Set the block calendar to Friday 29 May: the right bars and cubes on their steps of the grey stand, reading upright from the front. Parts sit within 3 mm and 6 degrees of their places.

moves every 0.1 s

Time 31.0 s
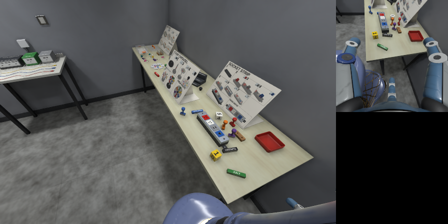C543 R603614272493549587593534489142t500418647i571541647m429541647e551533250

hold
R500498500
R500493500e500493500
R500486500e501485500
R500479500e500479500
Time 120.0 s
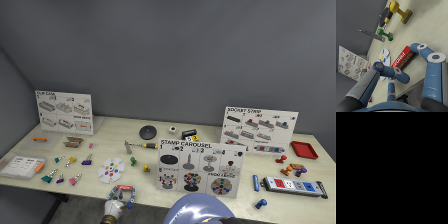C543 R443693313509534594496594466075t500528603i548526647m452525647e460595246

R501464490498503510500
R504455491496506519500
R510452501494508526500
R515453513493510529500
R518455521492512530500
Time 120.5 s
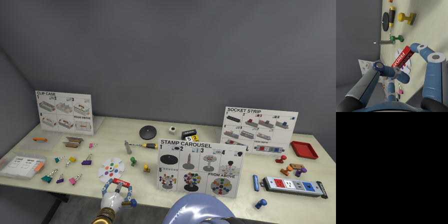C543 R448670314504545589455580461075t500528603i548526647m452525647e472569247

R520456524491514530500
R521457526491515530500
R523458527491515528500
R524458528491516527500
R526459529490517527500
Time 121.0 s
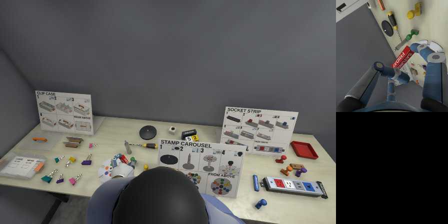C543 R458650326499559581415543468075t500528603i548526647m452525647e499544257

R529461530490518526500
R531462531489519525500
R534464532489520525500
R536467533489521524500
R539470534488522522500
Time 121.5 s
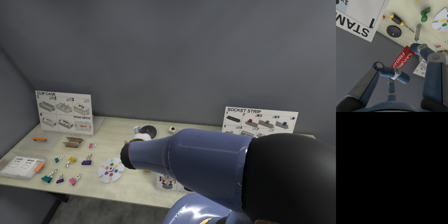C543 R474631341495573569400494499075t500528603i548526647m452525647e529534261

R541472534488523521500
R543475534488524520500
R544479534488524519500
R544483535488525519500
R544487534488526517500
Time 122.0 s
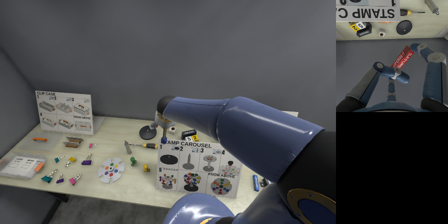C543 R500618361492585552422462550075t500528603i548526647m452525647e540533261

R545491534487527516500
R544495534487528515500
R543499534488528513500e471509530
R543504534489527512500e470513538
R545512535491522509500
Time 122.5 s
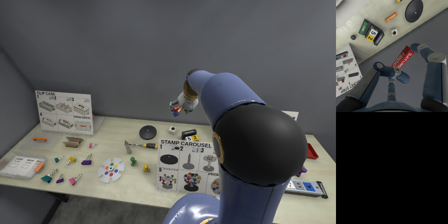C543 R524618379492593536467464587075t500528603i548526647m452525647e528536275

R546522535494516506500
R542536530
R533548522500502501500
R522557511
R511563504
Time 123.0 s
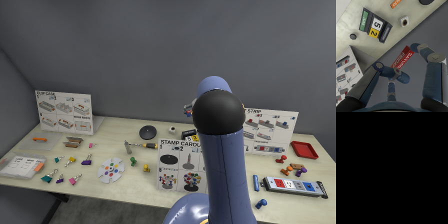C543 R541641390492594532478467592075t500528603i548526647m452525647e525546298

R504565498501500499500e499517525
R500565495e500518525
R498562494e504519525
R498557495e508519524
R498544498e508517520
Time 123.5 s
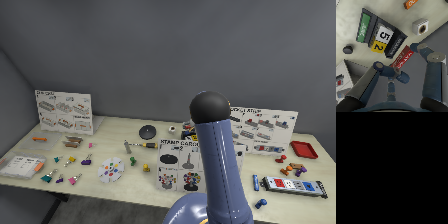C543 R542674389493594532478467592075t500528603i548526647m452525647e526556312

R497530501e506514515
R497515501e503508508
R498505500e502502503
Re501500500
hold
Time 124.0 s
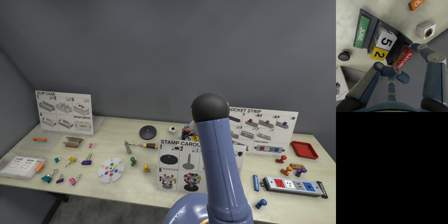C543 R542679389493594533478466591075t500528603i548526647m452525647e528560316

hold
hold
R499501501498500498500
R498501502496499496500
R497501502495499494500
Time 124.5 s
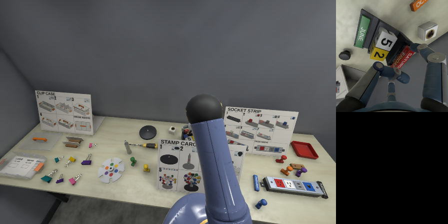C543 R541680390496596529476471592075t500528603i548526647m452525647e525562317

R498501502495500494500
R499502501497500496500
R500503501
R501504500
R500504500
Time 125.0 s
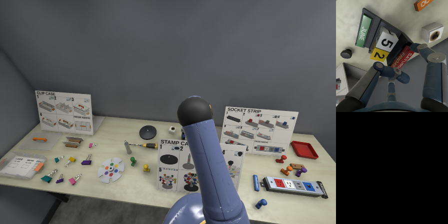C543 R541681390500597526474475593075t500528603i548526647m452525647e519565318

R499503500
R498502499
R498501499
R497500499
R498501499499500502500
